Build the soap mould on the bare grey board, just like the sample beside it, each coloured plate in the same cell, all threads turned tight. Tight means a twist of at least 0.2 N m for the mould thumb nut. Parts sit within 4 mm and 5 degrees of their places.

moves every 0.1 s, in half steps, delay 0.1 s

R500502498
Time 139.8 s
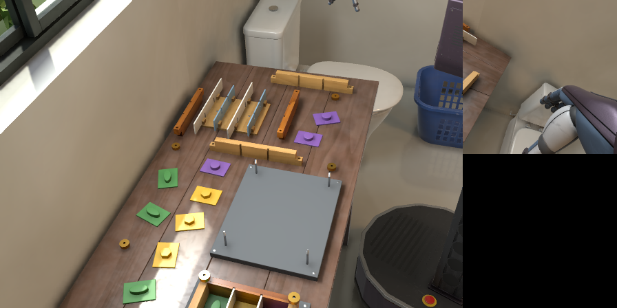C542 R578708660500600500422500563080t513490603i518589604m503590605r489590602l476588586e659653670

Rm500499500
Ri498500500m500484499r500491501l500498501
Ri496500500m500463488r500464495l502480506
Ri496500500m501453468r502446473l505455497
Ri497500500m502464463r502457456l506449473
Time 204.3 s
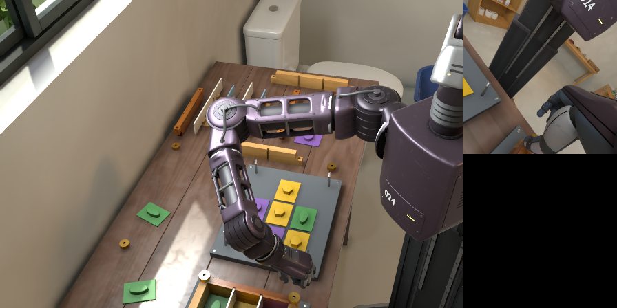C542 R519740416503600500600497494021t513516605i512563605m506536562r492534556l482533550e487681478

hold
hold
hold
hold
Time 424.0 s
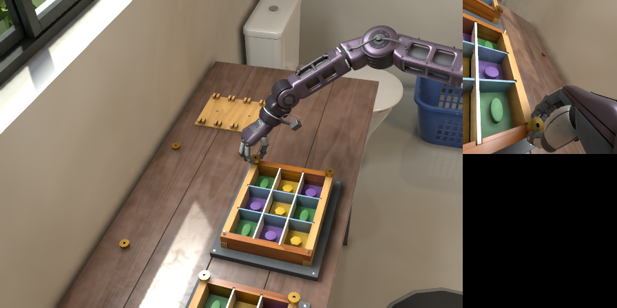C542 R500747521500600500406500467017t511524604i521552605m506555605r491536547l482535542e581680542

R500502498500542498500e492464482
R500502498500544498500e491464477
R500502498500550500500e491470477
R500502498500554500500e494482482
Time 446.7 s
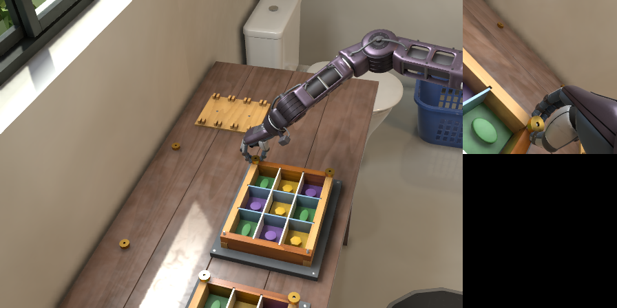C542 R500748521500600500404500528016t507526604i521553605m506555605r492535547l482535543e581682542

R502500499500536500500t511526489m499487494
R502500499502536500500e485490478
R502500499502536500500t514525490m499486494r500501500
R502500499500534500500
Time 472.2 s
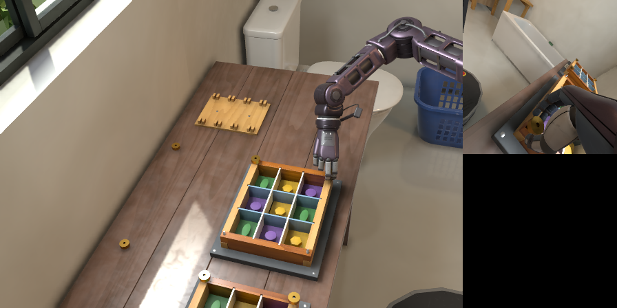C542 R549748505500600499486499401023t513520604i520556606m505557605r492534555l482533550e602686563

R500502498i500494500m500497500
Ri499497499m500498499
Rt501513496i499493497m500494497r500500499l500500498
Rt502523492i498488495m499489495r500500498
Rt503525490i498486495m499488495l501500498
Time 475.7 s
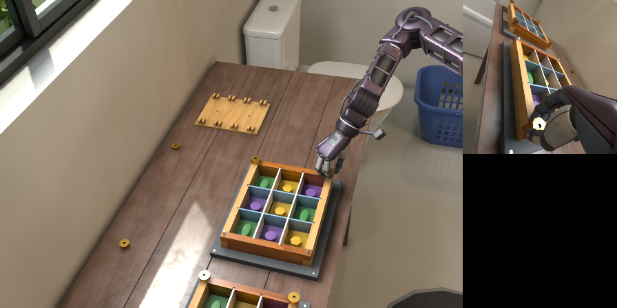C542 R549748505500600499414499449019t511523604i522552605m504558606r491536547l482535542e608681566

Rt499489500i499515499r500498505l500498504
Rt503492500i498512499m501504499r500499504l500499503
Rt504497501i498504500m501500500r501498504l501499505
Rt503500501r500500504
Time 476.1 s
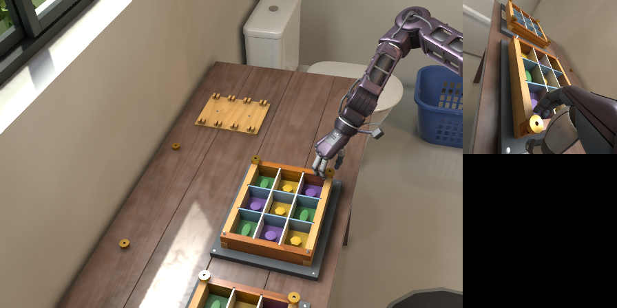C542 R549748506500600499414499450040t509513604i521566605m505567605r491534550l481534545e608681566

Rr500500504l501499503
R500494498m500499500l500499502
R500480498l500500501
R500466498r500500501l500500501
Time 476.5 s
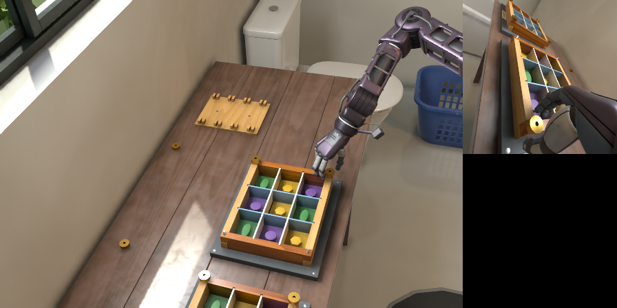C542 R549747506500600500414500450040t512513605i520566605m505565605r492534555l482533549e608680566

R503462497
R503470497
R501484496
hold
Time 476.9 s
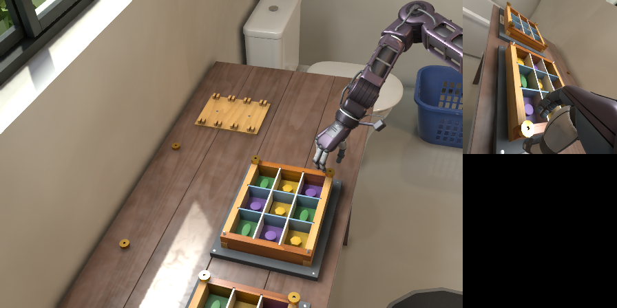C542 R549740505500600500414499450039t512513605i520566605m505565605r492534555l482533550e609676567

hold
hold
hold
B503499506
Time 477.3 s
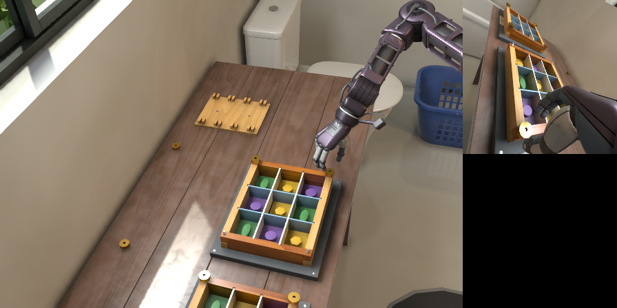C542 R549740505500600500414500450039t512513605i520566605m505565605r492534556l482533550e609676567

B507499516
B512498529
B517498541
B521497551
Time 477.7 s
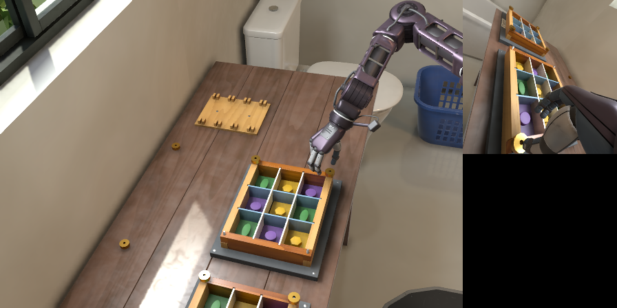C542 R542740500499600500418499443039t512513605i520566605m505565605r492534556l482533550e597676565

B525497560
B528497568
B531497574
B533497579
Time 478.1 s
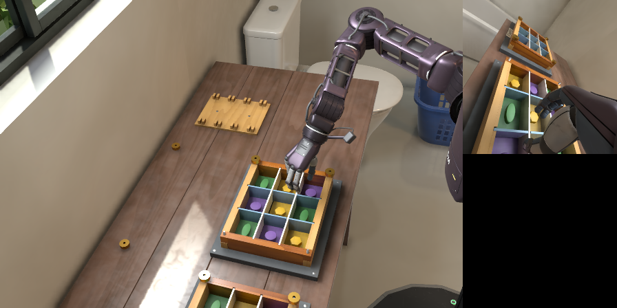C542 R526740486500600500428499431039t512513605i520566605m505565605r492534556l482533550e575676561

B534496581
B534497583
B533497581
B532497577
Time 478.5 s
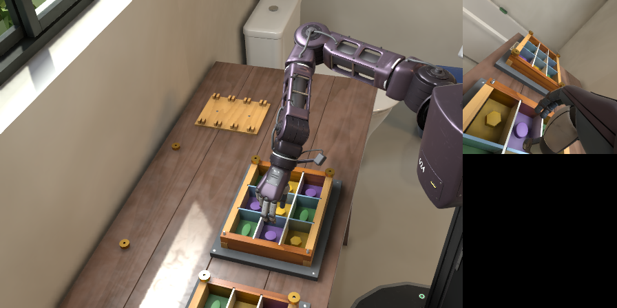C542 R507740458500600500448500414039t512513605i520566605m505565605r492534556l482533550e531676541

B531497573
B528497566
B523497557
B519497548
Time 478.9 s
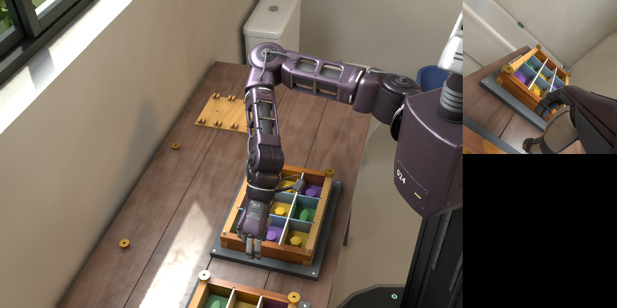C542 R499740437500600500464500407039t512513605i520566605m505565605r492534556l482533550e511676525

R506500501 B515498537
B511499525
B506499513
hold
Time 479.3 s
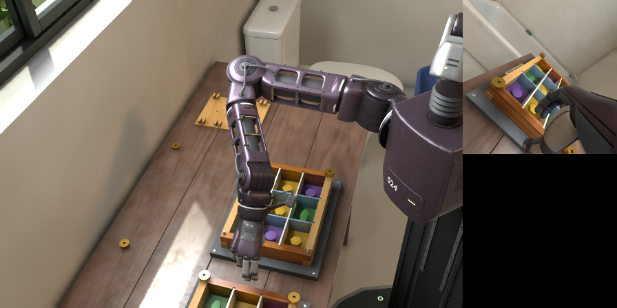C542 R496740425500600500474500404039t512513605i520566605m505565605r492534556l482533550e497676512

hold
hold
hold
R500498498
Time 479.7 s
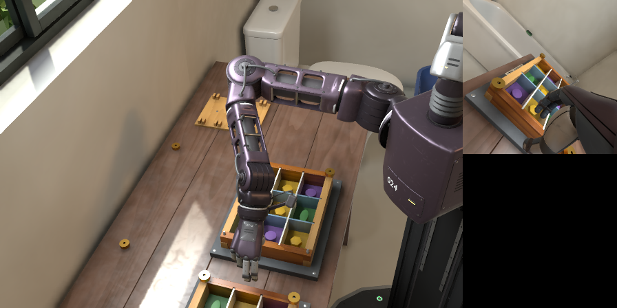C542 R496740425500600499474499404039t512513605i520566605m505565605r492534556l482533550e497676511

R502472499
R497446503500504500500
R467452519500520500500
R431480539500538500500
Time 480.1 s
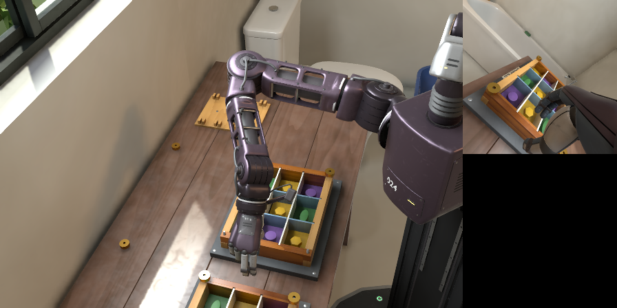C542 R494732427500600500469500405039t512513605i520566605m505565605r492534556l482533550e498672514

R408506556500552500500
R404518565500556500500e517504539
R406522572502556500500e517506539
R412520575501554502500e518508537
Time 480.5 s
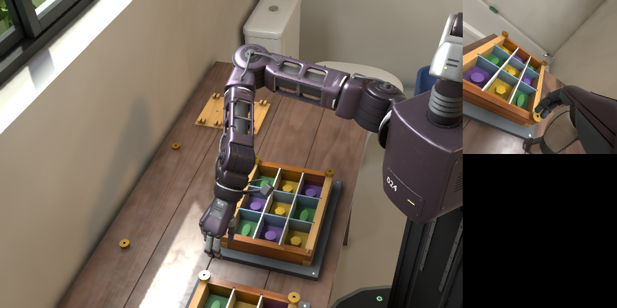C542 R475734439501600499437500422039t512513605i520566605m505565605r492534556l482533550e501674522

R416520582501554502500
R418520589500552500500
R426520591500550500500
R431520594502550500500
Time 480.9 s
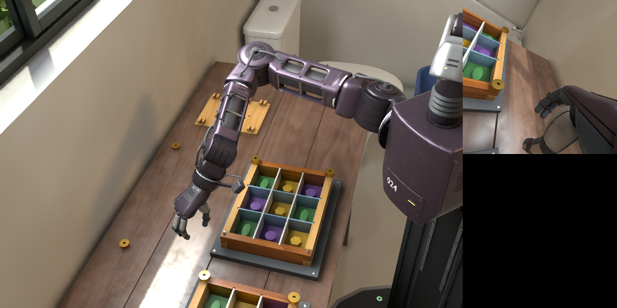C542 R461738454501600499416500446039t512513605i520566605m505565605r492534556l482533550e504677527

R437518598501550502500
R442518601502550500500e518504527
R449518607500548500500e520504528
R455518608502546500500e522502528
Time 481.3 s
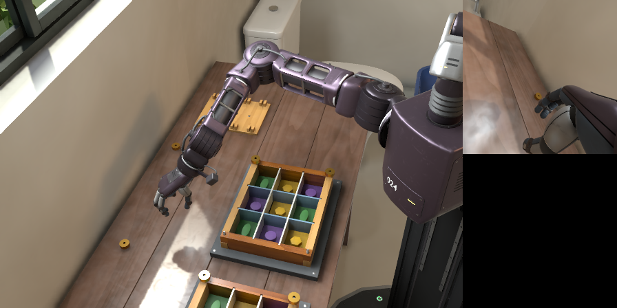C542 R448741475501600500403500478039t512513605i520566605m505565605r492534556l482533550e508680533

R458518611501546502500e522508528
R463514610501546502500e519506523
R470518614500546500500
R476518616500546500500
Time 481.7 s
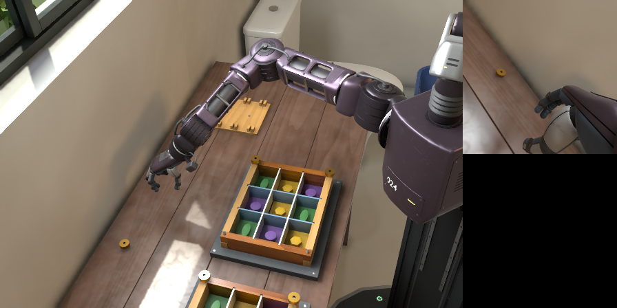C542 R440744497500600500400500509039t512513605i520566605m505565605r492534556l482533550e512681538

R481518619502546500500
R485516618502544500500
R491516619502544500500
R498514617500542500500
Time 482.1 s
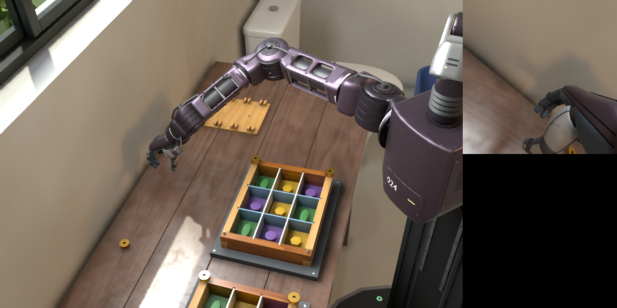C542 R436748521500600500408500539039t512513605i520566605m505565605r492534556l482533550e515683542

R504516618500542500500
R506516617502542500500
R513516616502542500500
R514518609502538500500
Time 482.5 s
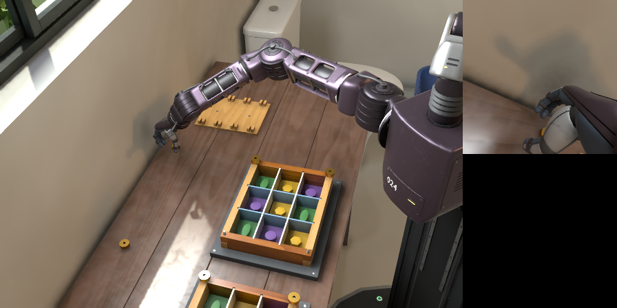C542 R437751545500600500424501565039t512513605i520566605m505565605r492534556l482533550e518685545

R513534573500524500500e496502499
R506546532502512500500
R501536504
R500516498
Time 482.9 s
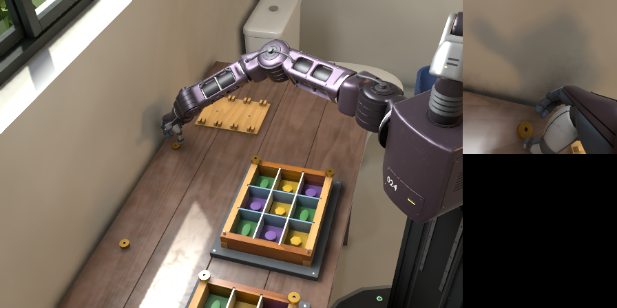C542 R439758558500600500434500575039t512513605i520566605m505565605r492534556l482533550e517687544

hold
hold
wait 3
R499500496
hold
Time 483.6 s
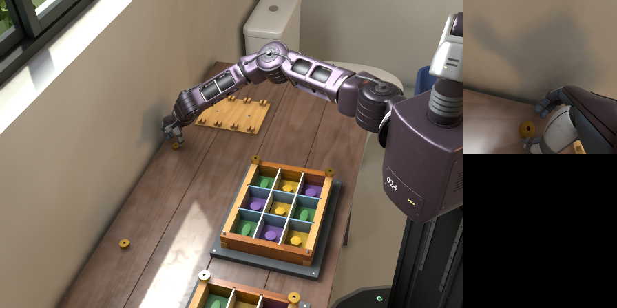C542 R439758558500600500434500575039t512513605i520566605m505565605r492534556l482533550e517687543

hold
hold
R503514497
R503528495
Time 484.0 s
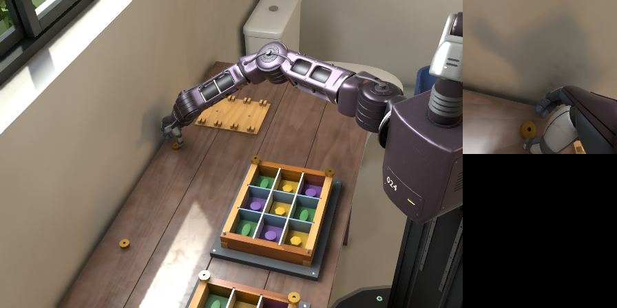C542 R439758558500600500434500575039t512513605i520566605m505565605r492534556l482533550e516687543

R501530494
R501522496
R500512498
hold
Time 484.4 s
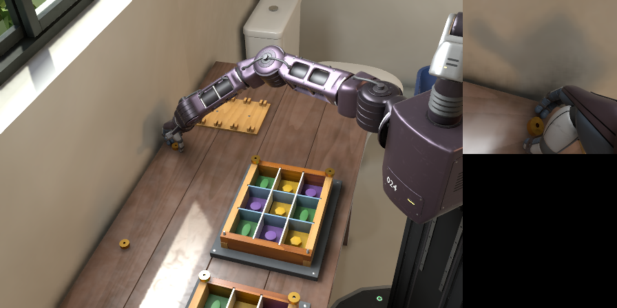C542 R439763557500600500434500575039t512513605i520566605m505565605r492534556l482533550e515689541

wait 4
R502500500
hold
hold
hold
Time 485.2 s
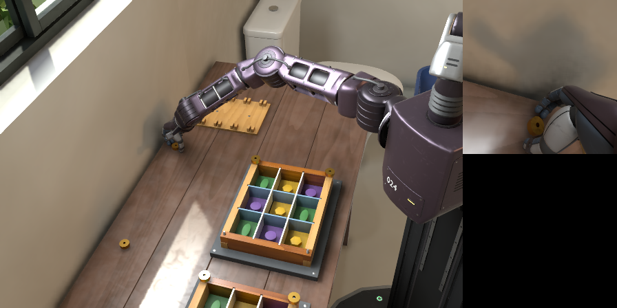C542 R439763557500600500434500575039t512513605i520566605m505565605r492534556l482533550e515689541

Rt500505500i500495500m500495500
hold
Rt500505500m500495500
Rt500505500i500496500m500495500
Rt500505500i500496500m500495500
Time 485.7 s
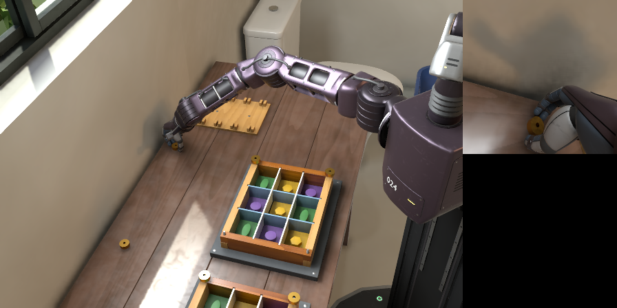C542 R439763557500600500434500575028t512519605i520560605m505559605r492534556l482533550e515689541

Rt500505500m500495500
Rt500505500i500496500m500495500
Rt500500499m500499500
Ri500496501
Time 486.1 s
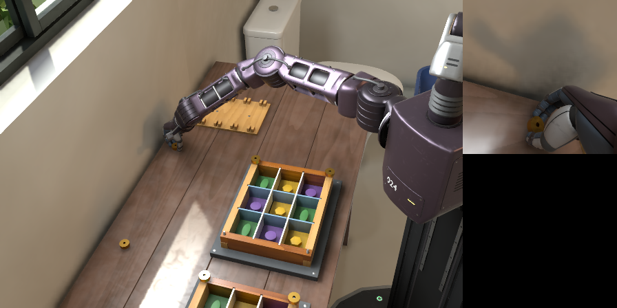C542 R439763557500600500434500575021t512522605i520556605m505555606r492534556l482533550e515689541

Ri500496500m500500499
Ri500495500
Rt501503500i500498499m500498499
Rt501510499i499496499m500495499r500500498l500500499
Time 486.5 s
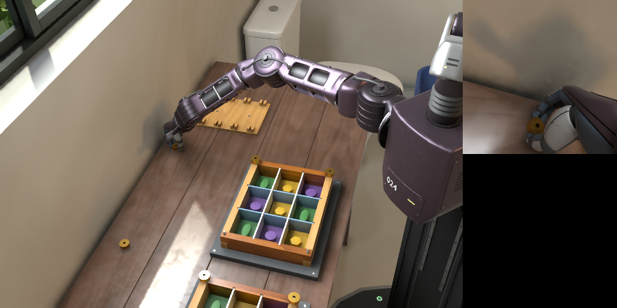C542 R439763557500600500434500575021t512520604i520553606m505555605r492534556l482533550e515689541

Rm500496499l501500498
Rt501509498m500496499r500500497
Rt501510497i500496498m500495498l501500498
Rt501511497i500495498m499494498r500500498l501500498
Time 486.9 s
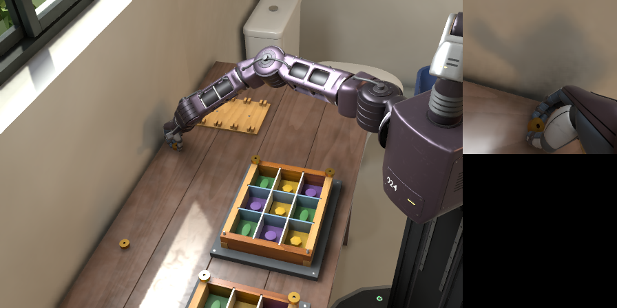C542 R439763557500600500434500575018t513523604i520552605m506555605r492534553l482533548e515689541

Rr500500498
Rt501513497i499493499m499492498r500500498l500500498
R503498497r500500498l500500498
R502478492i499493498m500492497r500500498
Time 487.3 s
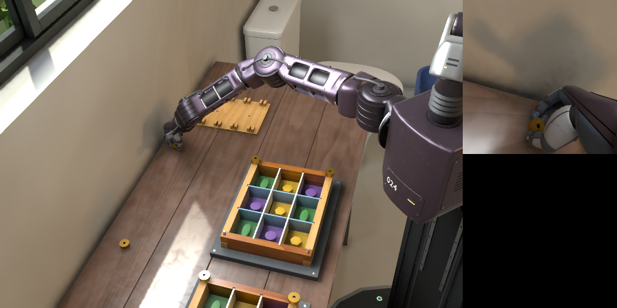C542 R439763557500600500434500575017t513523604i520552605m505554605r492534551l483533546e515689541

R501458480500498502500t501514496r500500498l500500498
R501454445498492501500r500501498l500501498
R502462410500486500500t501515495
R503472386500478498500t501516495
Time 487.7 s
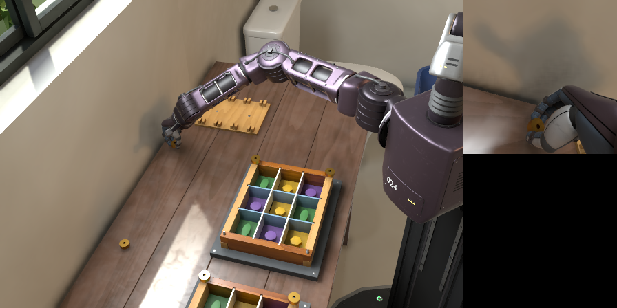C542 R439755548500600500431500572017t513523604i520551605m505554605r492534548l482534543e517686544

R507478378500470500500t501517495i498493498m500491497r500501499l500501499
R515484380500460500500m500491496e500486502
R521482380500452500500t501517495e501488504
R526482385500444500500r499501499l500501500e504490507
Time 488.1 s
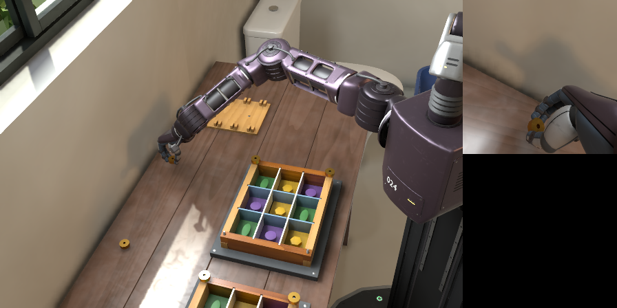C542 R440752527500600500417500556017t513523604i520551605m505554605r492535547l482535543e517685544

R529484392500440500500e509496506
R530486402498438500500e510494509
R532488413498438500500e510496509
R532488421500436500500e510496509
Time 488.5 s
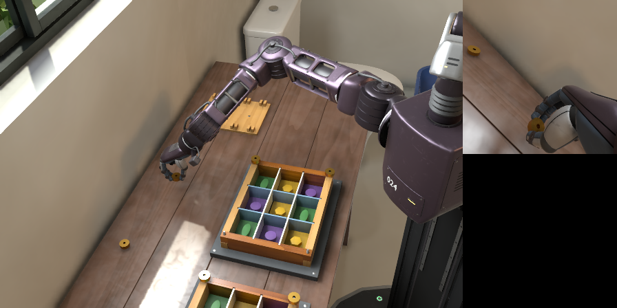C542 R446748504500600500401500513017t513523604i520551605m505554605r491536547l482535543e518683544

R532490430500436500500e511496507
R530490435500438500500
R531490440498438500500
R532490444498438500500
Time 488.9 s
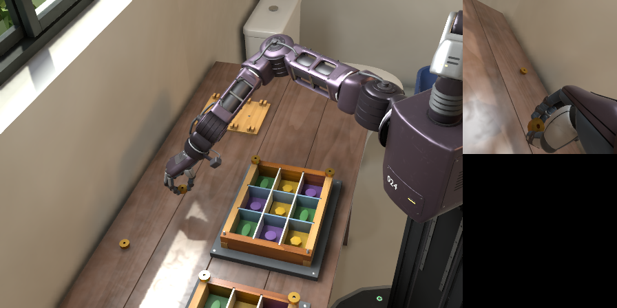C542 R451746492500600501403500475017t513523604i520551605m505554605r491536547l482535543e518683545

R532490446500436500500
R531492450500438500500
R530492454500438500500t500517495
R531492456500436500500
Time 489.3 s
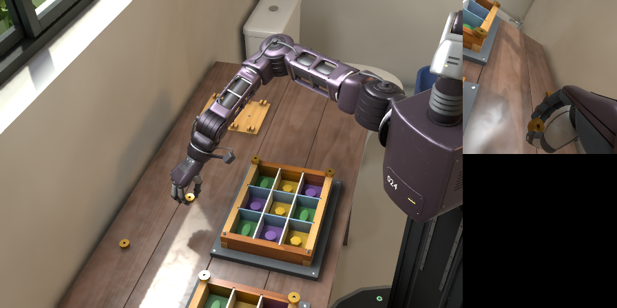C542 R457744482500600500422500437017t513523604i520551605m505554605r491536547l482535543e518683545

R531494458500436500500
R530494460500436500500
R532494463500436500500
R531492464500436502500
